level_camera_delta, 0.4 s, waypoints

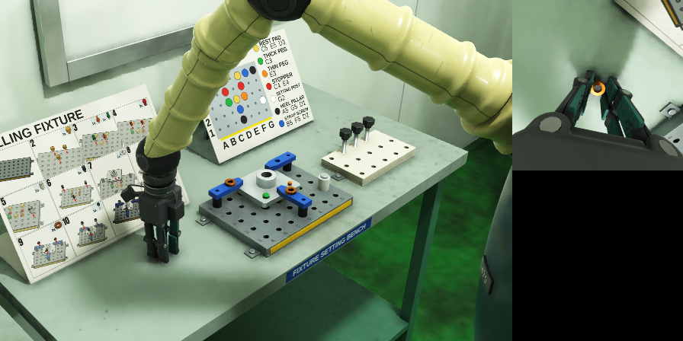R -172 895 1122, 0 100 0, 50 0 86, 22. Camera 913, 2 53 85, 100 -3 0

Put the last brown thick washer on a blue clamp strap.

R507449508500500500478
